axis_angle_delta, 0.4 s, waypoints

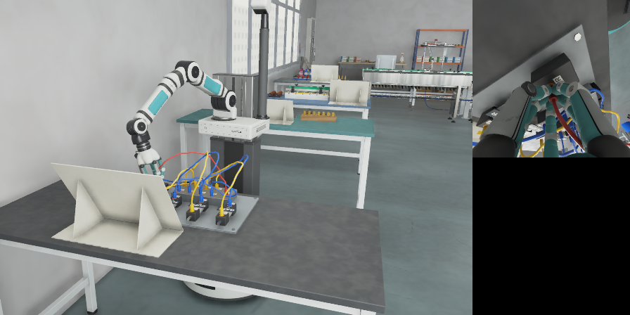R 689 -13 891, -9 28 -96, -21 93 29, 9, tips 0 -11 146, 13 -4 146, 8 11 147, -8 9 146, -10 -3 146. Base. Camera 2033 1016 1499, -87 -41 -29, -43 90 1

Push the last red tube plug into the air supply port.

position: 0.0 0.0 -1.3; rotation: -0.84 0.53 0.14 0.1; gripper: 2.1; thumb: 0.0 2.3 -1.6; index: -3.2 1.0 -2.7; middle: -2.2 -2.9 -2.9; ring: 2.0 -2.7 -2.7; little: 3.1 1.0 -2.7
base: 0.0 0.0 0.0
